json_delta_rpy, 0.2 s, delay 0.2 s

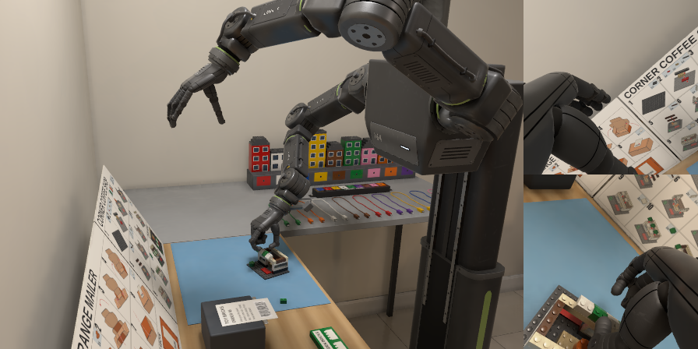R 373 -181 859, 6 11 -99, 96 26 9, 15, tips 14 20 91, 14 59 91, 6 36 62, -8 34 55, -18 33 50. L 568 -22 1250, 0 0 -100, -100 0 0, 81, tips 13 10 103, 18 -89 104, 3 -90 105, -11 -90 102, -24 -88 86. Base. Camera 697 898 1412, -27 -92 -29, -96 27 1

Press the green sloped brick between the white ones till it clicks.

{"right": {"position": {"x": -1.2, "y": -1.0, "z": 0.5}, "rotation": {"roll": -1.6, "pitch": 0.8, "yaw": 0.5}, "grip": 0.08, "index": {"index_x": 1.2, "index_y": -3.4, "index_z": 0.1}}}
